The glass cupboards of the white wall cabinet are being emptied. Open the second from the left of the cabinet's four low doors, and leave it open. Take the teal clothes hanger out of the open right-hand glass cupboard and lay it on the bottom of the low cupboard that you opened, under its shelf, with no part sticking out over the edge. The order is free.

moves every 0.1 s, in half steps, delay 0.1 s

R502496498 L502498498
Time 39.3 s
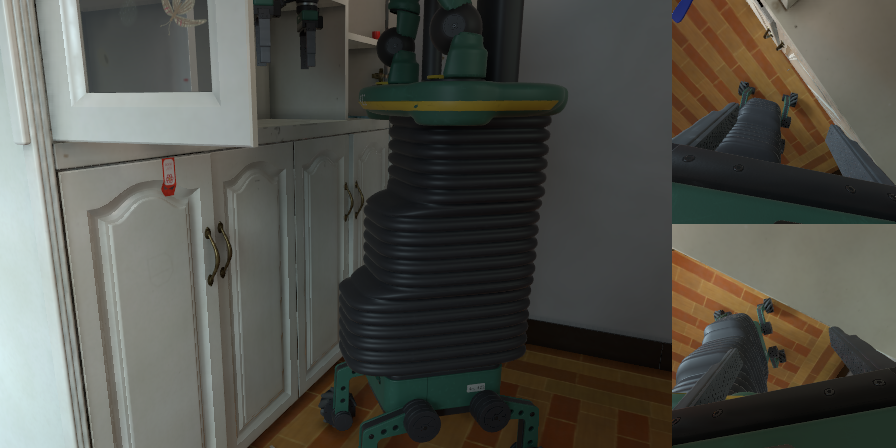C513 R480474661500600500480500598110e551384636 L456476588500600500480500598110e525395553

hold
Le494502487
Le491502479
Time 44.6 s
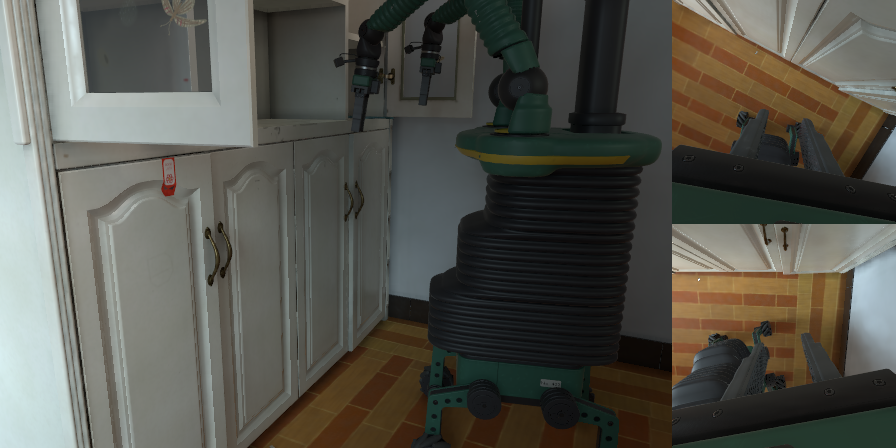C513 R577502722486599503525500597044e630413659 L513523630483598505524500597040e576422578

R473490569506502517500 L438558432506502519500
R473490569508502517500 L438556432506502519500
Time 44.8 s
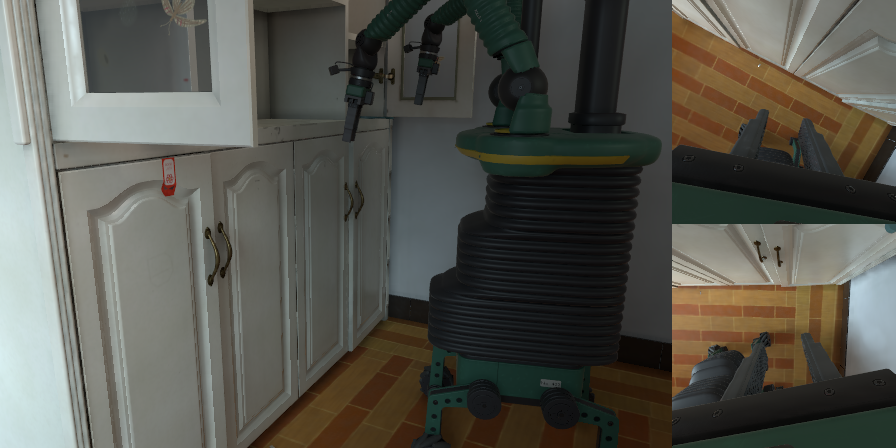C513 R574502728482598504526500597044e629413661 L508528625479597506525500597040e575423577

R473490569508504517500 L438556430506502519500
R473490569506504517500 L438556430506502519500
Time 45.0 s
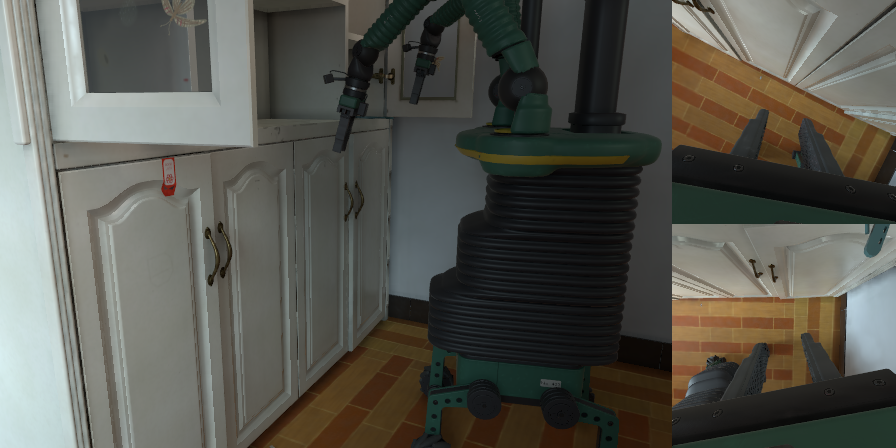C513 R571501736476597507527500596044e625414664 L501534618472596508526499597040e573423575

R473490569506502517500 L438558432506500519500
R473490569506502517500 L438558432504500519500
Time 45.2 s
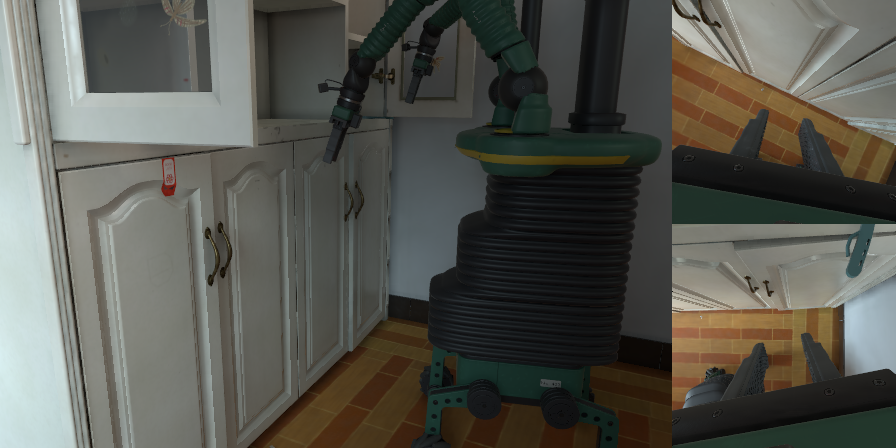C513 R568500746469595509528500596044e620415670 L493542609465593511526499597040e567426573

R473490569506504517500 L438556432504502519500
R473490569506504517500 L438556432506502519500
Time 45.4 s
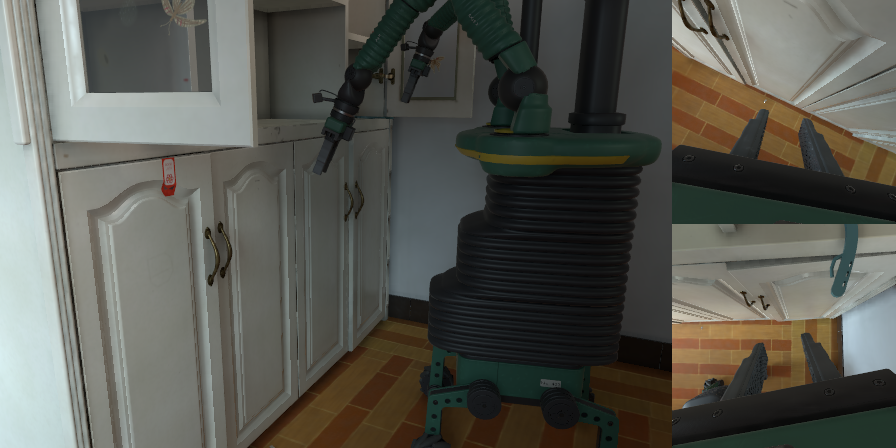C513 R565499753464593511529500596044e617417675 L486549602459590512527500596040e562429572

R473488567508504519500 L438556430506502519500
R473488567508502519500 L438556430505502521500
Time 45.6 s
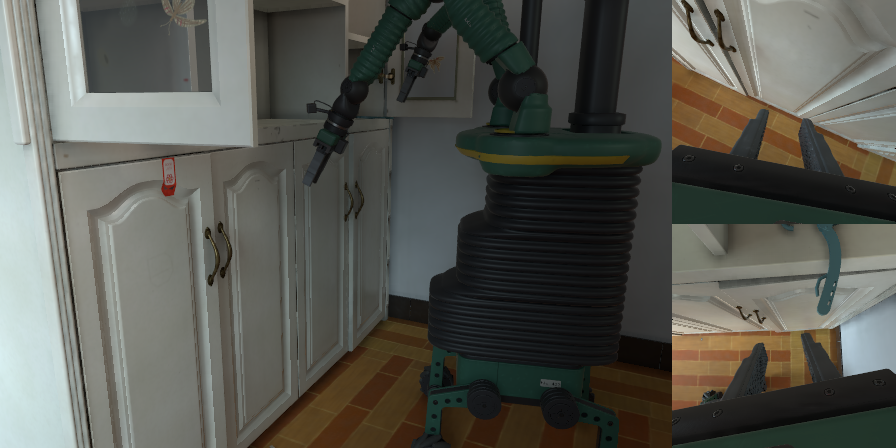C513 R563499759460591513530500595044e616418677 L481554597455588514528499596040e560431571

R473488569506502517500 L438556432505500521500
R473488569506504517500 L436556429506500519500
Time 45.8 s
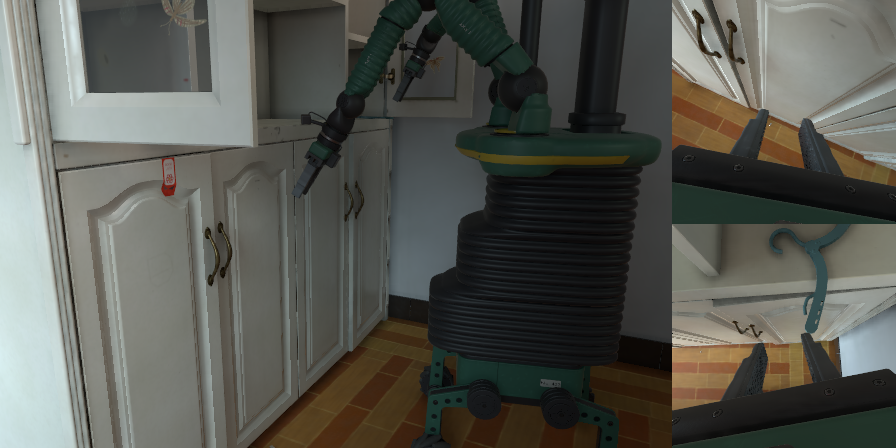C513 R560498767455588515531499595044e614420682 L474560589449585516528499596040e554436569

R471488567506504519500 L436556431506502519500
R472488565506502519500 L438556430506502519500e447572469
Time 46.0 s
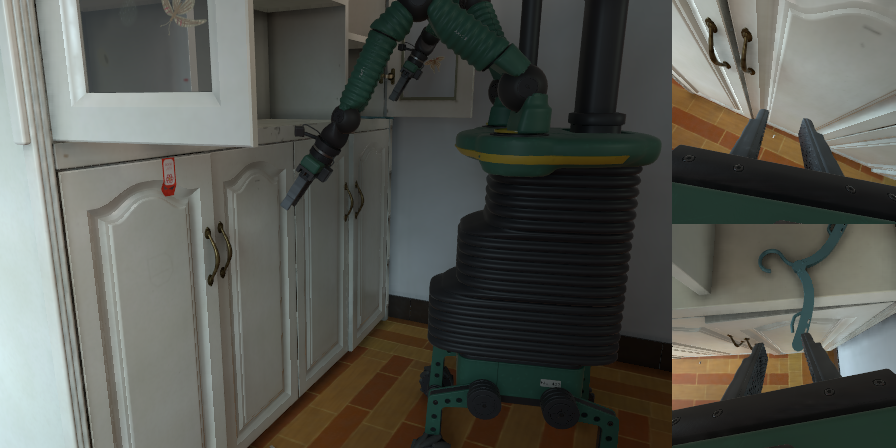C513 R557497774450585517532500595044e612422687 L467566582444581517529499596040e548442566

R476488562506502517500 L440554432504500519500e453576472
R479490556506504515500 L442552436504500519500e458578463
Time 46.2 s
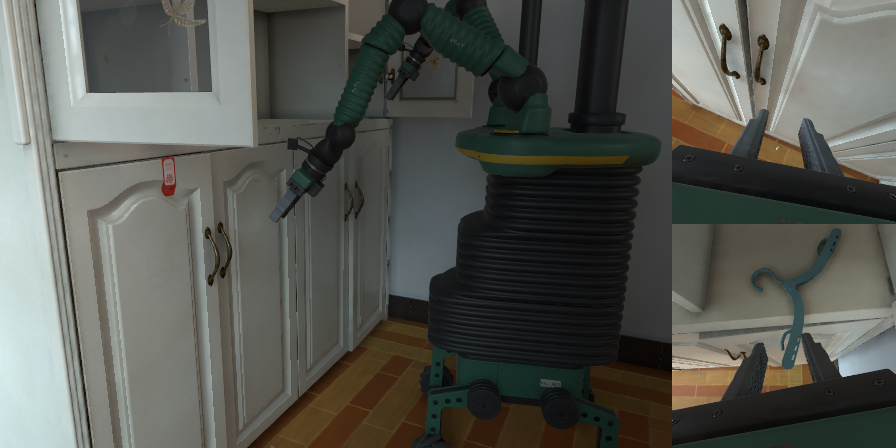C513 R554496782445582519532500595044e610425693 L461573575439577519529499596040e542450562

R485490542504504513500 L452542446504500517500e468570464
R488490529503502508500 L465530457504502513500e479554471
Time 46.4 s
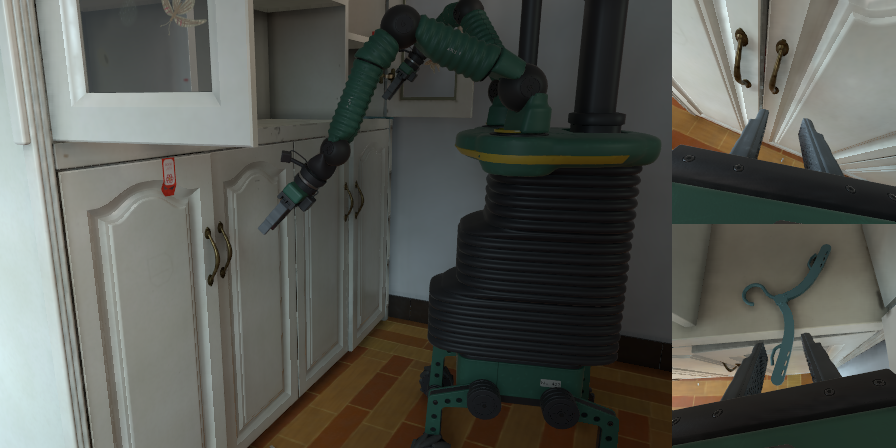C513 R552496787442579521534500594044e610428697 L455578569434573520530500596040e538458558

R494492515503500506500 L481516475e488534484
L493504491e495516495
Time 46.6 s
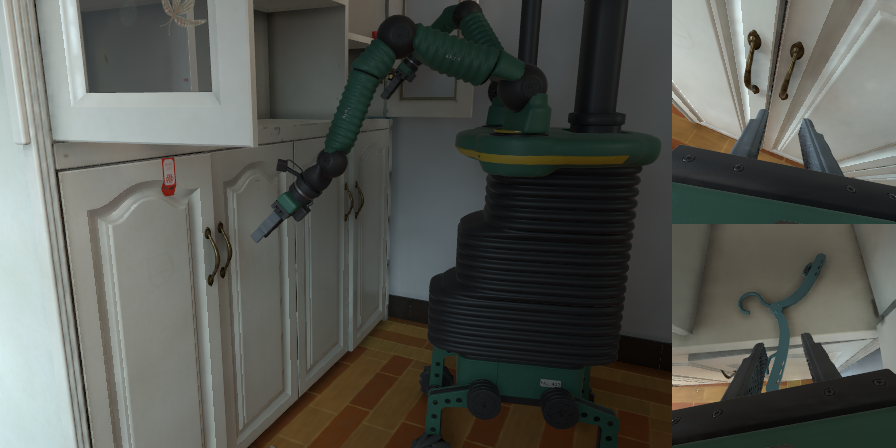C513 R551495790440577521534500594044e609430700 L452581565432570522530500595040e535464555

L498498498500498502500e498506500
L500498498e498506502
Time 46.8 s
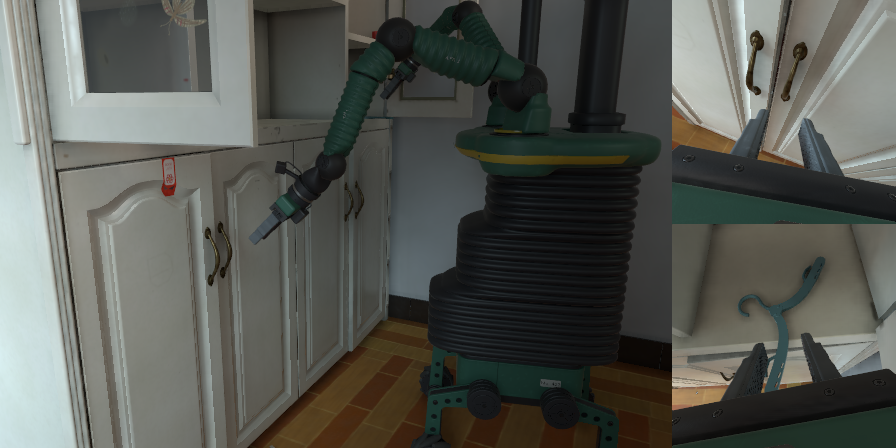C513 R550495791439576522534500594044e609431700 L451582565432570522530500595040e535465554

hold
hold
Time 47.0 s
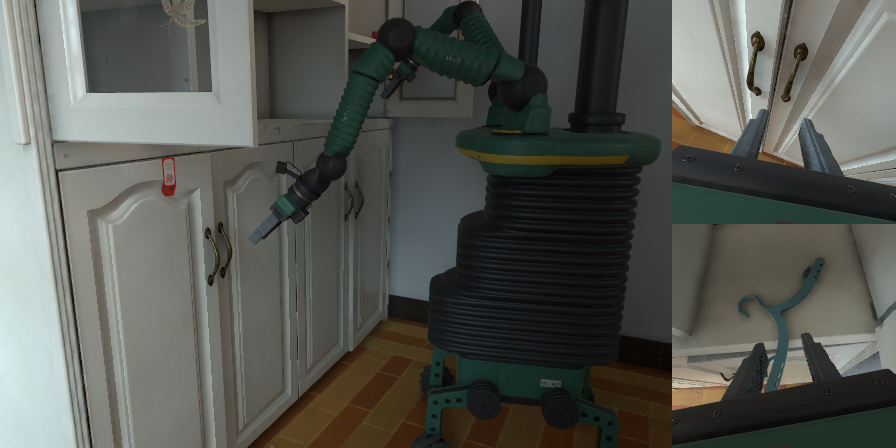C513 R550495791439576522534500594044e610431700 L451582565431569521530500595040e535465554

hold
L502496498
R502492496 L502494498
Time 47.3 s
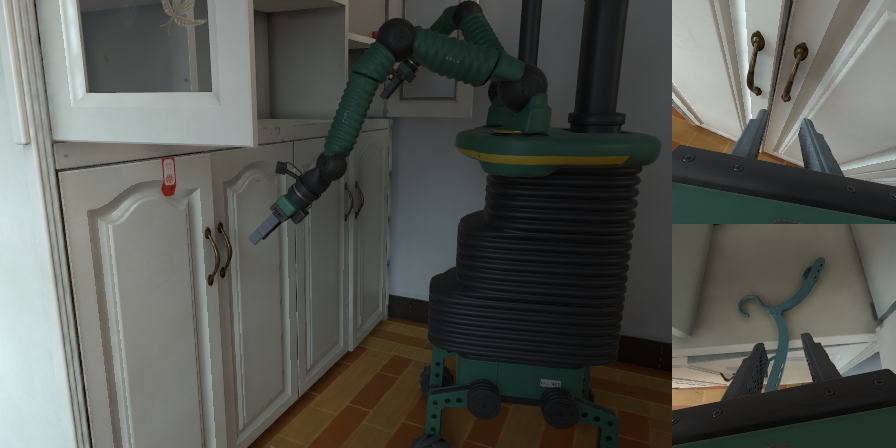C513 R550495791439576522534500594044e610431700 L451582565431569521530500595040e535465554

hold
R502494496
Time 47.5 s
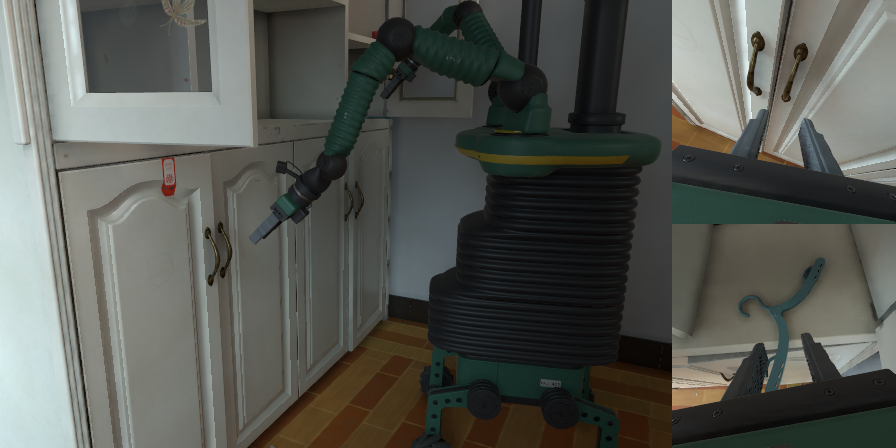C513 R550495791439576522534500594044e610431700 L451581565431569521530500595040e535465554

hold
hold
R484512502 L481510504
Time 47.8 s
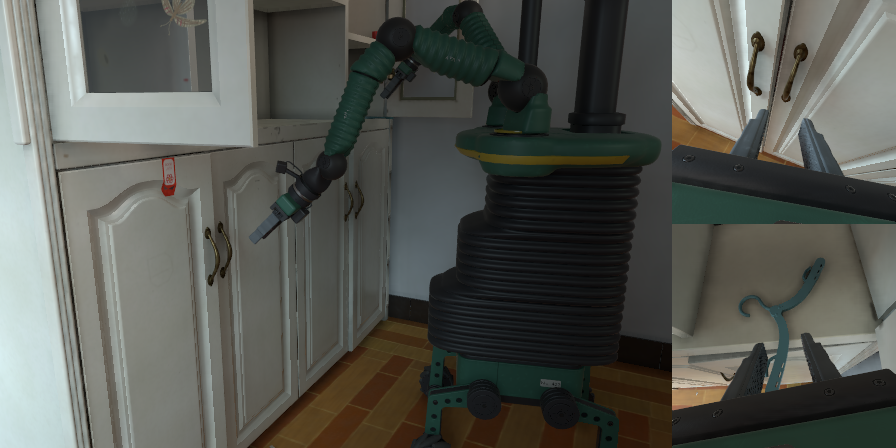C513 R550495790439576522534500594044e610430700 L451581565431569521530500595040e535465554

R465528508500502500500 L461526509
R446544513 L442538515500502500500
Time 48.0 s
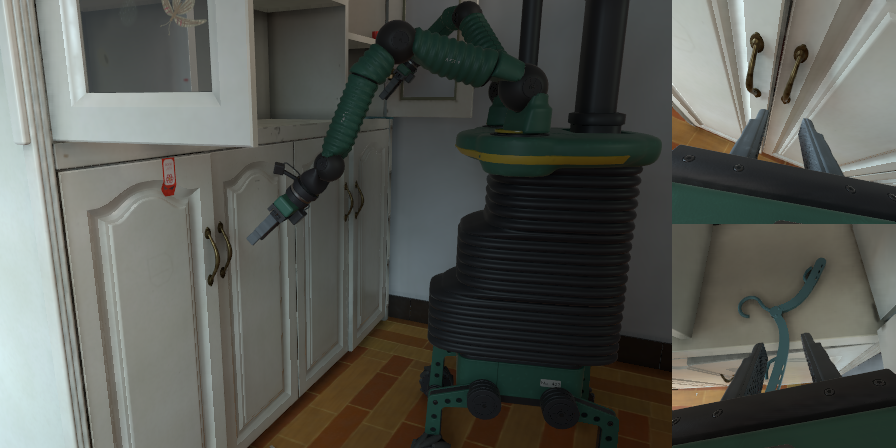C513 R548497791439576522534500594044e609431700 L448583565431569521530500595040e534466554

R440550515500502498500 L435542518
R450552512 L439536519
